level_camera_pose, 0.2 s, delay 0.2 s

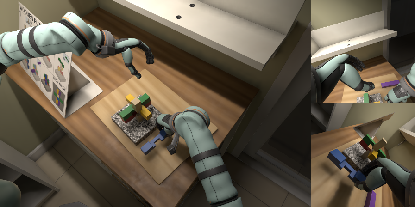R -12 697 339, 0 100 0, -67 0 75, 19, tips 13 23 104, 18 54 105, 4 54 105. L -61 457 419, 43 86 -26, -53 0 -85, 46, tips 12 -10 105, 17 -69 105, 3 -68 105. Base. Camera 1507, -5 84 55, 100 6 0
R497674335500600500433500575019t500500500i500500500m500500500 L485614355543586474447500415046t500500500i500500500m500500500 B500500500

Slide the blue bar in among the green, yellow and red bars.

R497672336491600499440495580004t501515495i500491497m500494498 L485614355543586473447500415046
